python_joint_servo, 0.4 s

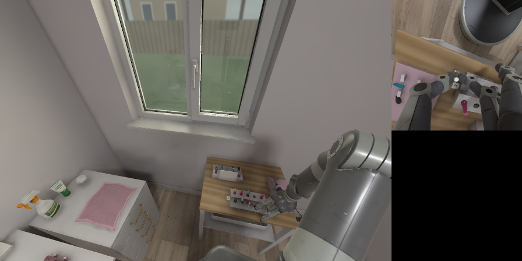R joints 19 38 -2 121 1 28 -154, 475 -137 47, -3 6 -100, -49 87 6, 4, tips 0 -16 175, 30 95 176, 0 11 177, -30 94 176. Torso joints 769. Base. Camera 21 187 891, 74 28 -62, 35 -94 0
arm.servo_j([0.323, 0.663, -0.027, 2.105, 0.020, 0.491, -2.681])
arm.gripper.move(0.004)
arm.move_thumb(0.000, -0.016, 0.175)
arm.move_index(0.030, 0.095, 0.176)
arm.move_middle(0.000, 0.011, 0.177)
arm.move_ring(-0.030, 0.094, 0.176)
torso.move(0.769)
base.move(0.000, 0.000, 0.000)

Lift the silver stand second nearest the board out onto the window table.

arm.servo_j([0.323, 0.676, -0.024, 2.102, 0.023, 0.479, -2.677])
arm.gripper.move(0.000)
arm.move_thumb(0.000, -0.009, 0.172)
arm.move_middle(0.000, -0.001, 0.171)
